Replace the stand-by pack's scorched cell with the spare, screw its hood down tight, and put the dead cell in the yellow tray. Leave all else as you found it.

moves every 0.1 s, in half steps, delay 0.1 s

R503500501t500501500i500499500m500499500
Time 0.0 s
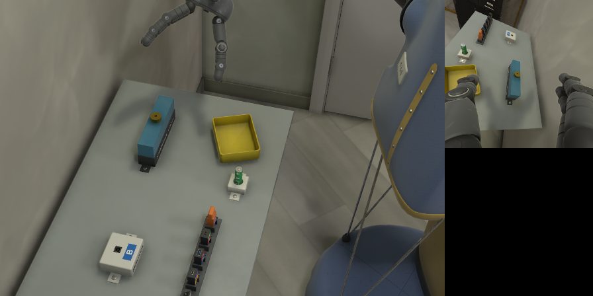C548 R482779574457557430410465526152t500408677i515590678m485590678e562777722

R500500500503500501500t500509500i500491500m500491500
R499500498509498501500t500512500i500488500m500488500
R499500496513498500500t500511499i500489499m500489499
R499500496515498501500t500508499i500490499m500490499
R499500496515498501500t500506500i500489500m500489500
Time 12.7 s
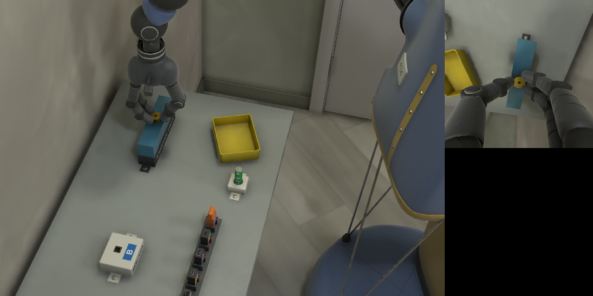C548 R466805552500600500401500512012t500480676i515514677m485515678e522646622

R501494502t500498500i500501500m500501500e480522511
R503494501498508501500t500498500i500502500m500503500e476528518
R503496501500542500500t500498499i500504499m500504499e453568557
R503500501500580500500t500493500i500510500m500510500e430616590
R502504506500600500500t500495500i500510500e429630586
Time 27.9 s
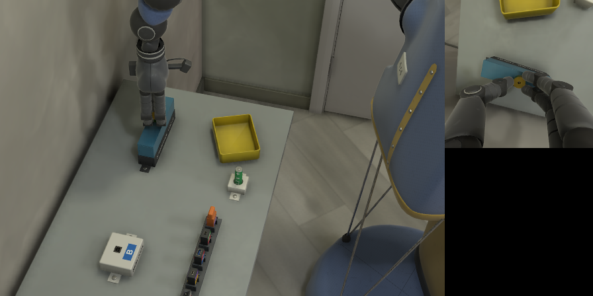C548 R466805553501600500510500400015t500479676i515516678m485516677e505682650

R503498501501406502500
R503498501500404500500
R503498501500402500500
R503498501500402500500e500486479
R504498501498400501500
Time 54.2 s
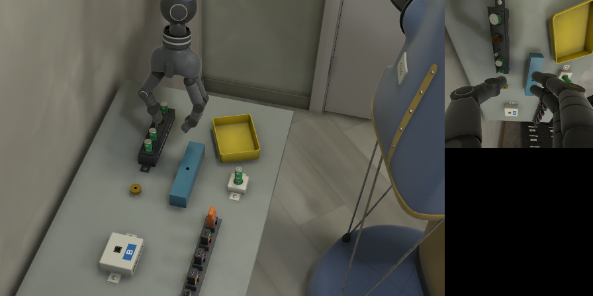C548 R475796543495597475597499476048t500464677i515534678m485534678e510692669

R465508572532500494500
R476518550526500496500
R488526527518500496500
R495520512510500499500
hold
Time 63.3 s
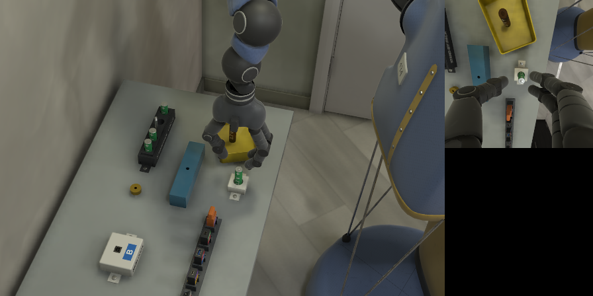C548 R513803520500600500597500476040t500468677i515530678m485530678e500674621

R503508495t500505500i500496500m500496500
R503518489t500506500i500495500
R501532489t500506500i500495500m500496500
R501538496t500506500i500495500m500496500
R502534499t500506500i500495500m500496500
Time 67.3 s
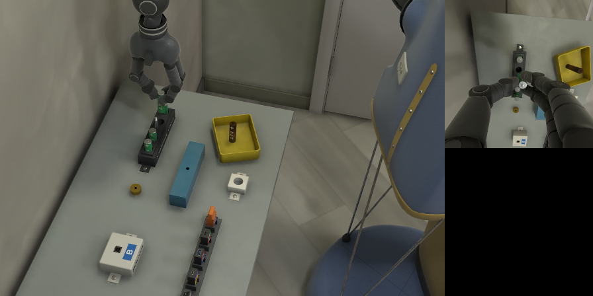C548 R467796559501600499597499477001t500490677i515512678m485515678e511677657

R503536501e479520482
R503520501
hold
R503500501
hold
hold
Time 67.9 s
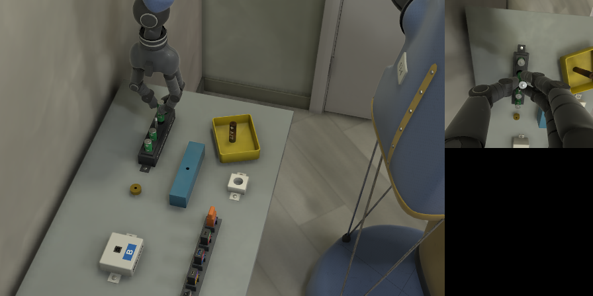C548 R467802560500600500597500476001t500490677i515512678m485515678e509680656

hold
R501500502
R499502503
R499504503
R501508504
R503510503
R503512501
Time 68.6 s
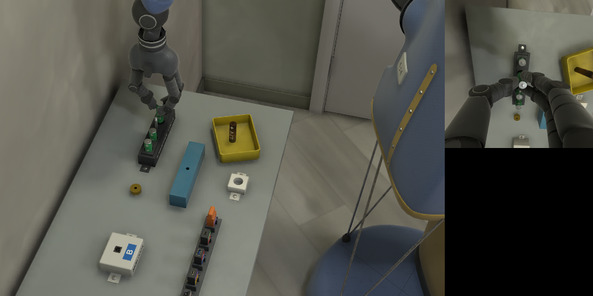C548 R466804560500600500597500476001t500490677i515512678m485515678e508681656

R501510502
R501510502
R503510503
R503512501
R503512501i500490496
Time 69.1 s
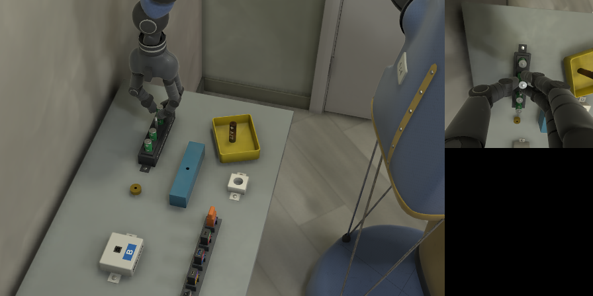C548 R466807560500600500597500476001t500490677i515512678m485515678e507683656

R503512501
R503510503
R503510503
R501510502
R501512502
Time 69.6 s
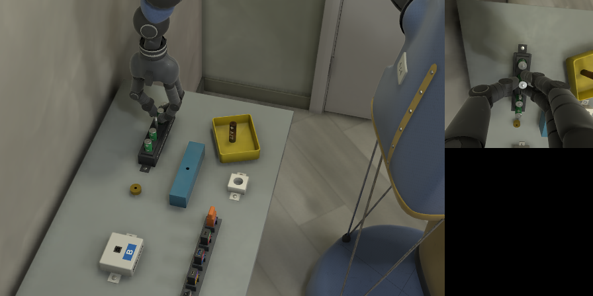C548 R466810560500600500597500476001t500490677i515512678m485515678e506685656

R503510501
R503510501
R503510501
R503512501
R503500501
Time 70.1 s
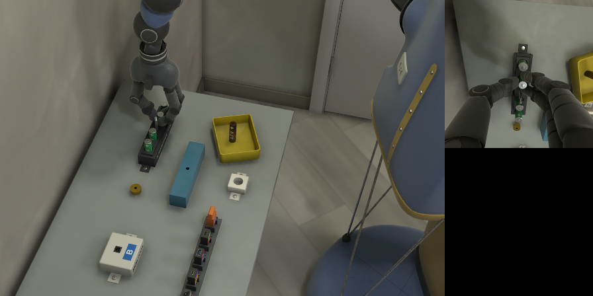C548 R466813560500600500597500476001t500490677i515512678m485515678e505686656

hold
hold
hold
hold
hold
R503502503t500510496i500492497m500492497
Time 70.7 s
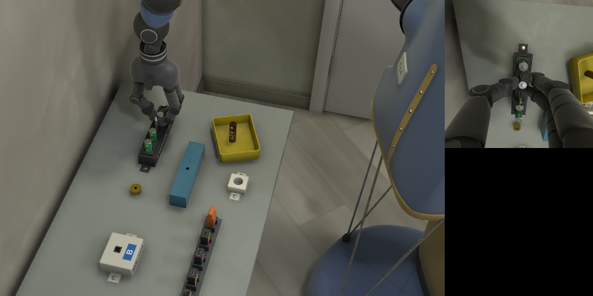C548 R466813560500600500597500476001t500490677i515512678m485514678e505687656

R503504503t500504499i500497499m500497499
R503506501t500499500i500501500m500501500
Rt500498500i500502500m500502500
R503508501t500497500i500504500m500503500
Rt500496499i500505500m500505500
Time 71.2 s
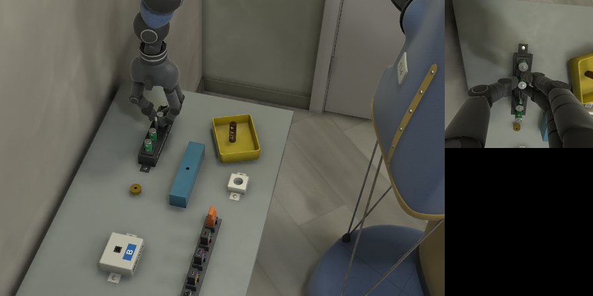C548 R466813560500600500597500476003t500488677i515513678m485515678e505687656

Rt500486499i500513500m500513500
Ri500515500m500515500
Rt500491500i500515500m500515500
Rm500503500
R503496501t500494500m500502500
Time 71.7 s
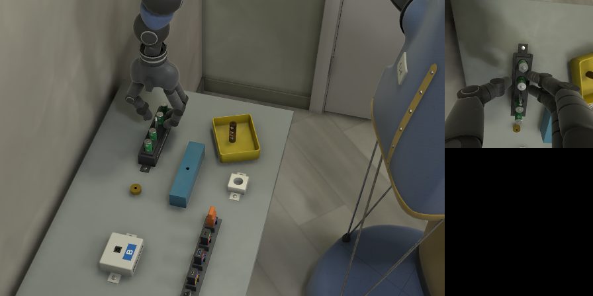C548 R466814560500600500597500476033t500474676i515527678m485531678e505687656

R503484501t500486500i500509500m500508500
R501468502t500483500i500512501m500513501
R501450502m500510501
R504440499496500501500m500505500
R514434485485500505500e523486526
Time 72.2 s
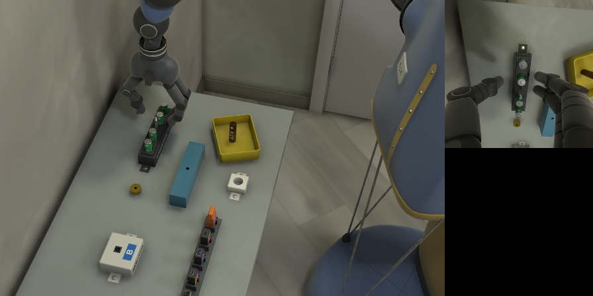C548 R466808560500600500597500477062t500457677i515541678m485542678e507684657

R525440467475500506500
R536462444468500506500
R543488425466500507500
R546502416466500507500e490548526
R548502415465500507500e490548522
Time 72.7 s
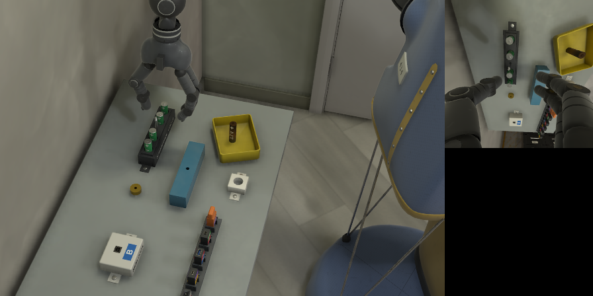C548 R473796547495598479597500477065t500455677i515543678m485543678e513686668

R551504416465500507500
R548512421465500507500
R537532440466500507500
R526554462471500507500e485588530
R514554485477500506500e492582534
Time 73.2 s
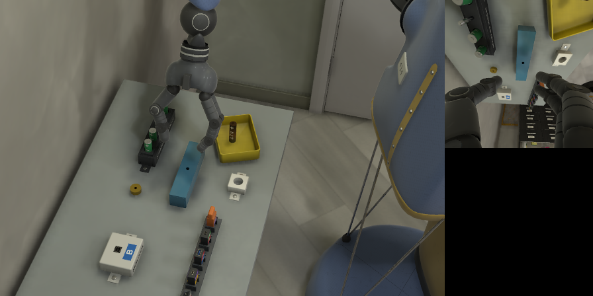C548 R484799526488587452597500476066t500455677i515543678m485543678e510699674

R506542498482500504500e499564528
R503524503e499540515
Re495524504
hold
hold
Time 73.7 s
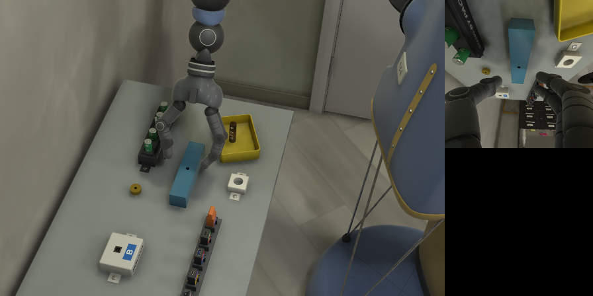C548 R486808523486580442597500476066t500455677i515543678m485543678e510711679

hold
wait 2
R501500504
hold
hold
R503500501
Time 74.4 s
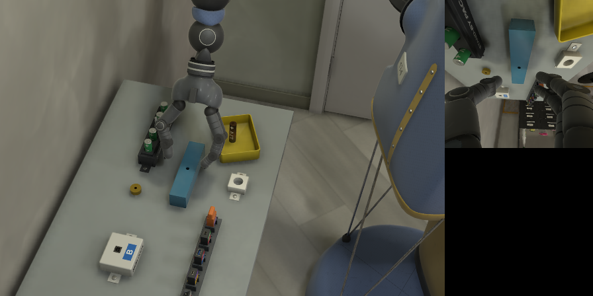C548 R486808524486580442597500476066t500455677i515543678m485543678e510711680

hold
R503508501t500505500i500495500m500495500
R501520502
R500536500t500505500i500495500m500495500
R501548502t500505500i500494500m500495500
R501546502t500505500i500494500m500495500e485534492
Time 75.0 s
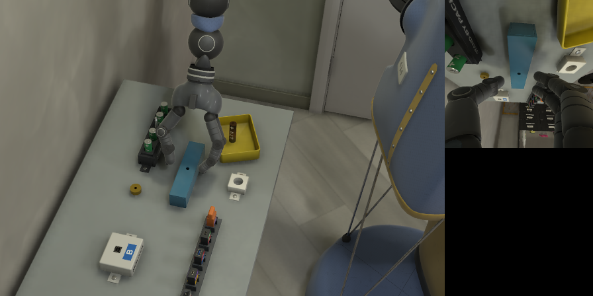C548 R486812523486580442597500476057t500460677i515539678m485539678e509714679

R503538501t500505500i500494500m500495500e487526492
R503524501t500505500i500494500m500495500e490520495
Rt500505500i500494500m500495500e492516496
Rt500505500i500494500m500495500
Rt500505500i500494500m500495500
